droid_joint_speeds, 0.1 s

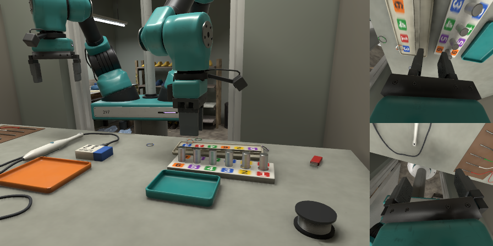R joints -22 34 112 -26 46 24, 566 -100 172, 0 0 -100, 31 -95 0, 94. L joints 0 47 88 -28 48 102, 706 292 71, 0 0 -100, 99 -13 0, 34. Camera 1236 352 217, -96 -14 -25, -14 99 -2

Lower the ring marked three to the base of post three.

[0.00, 0.00, 0.00, 0.00, 0.00, 0.00, 0.00, -0.29, -0.16, 0.62, -0.19, -0.31, 0.66, 0.64]
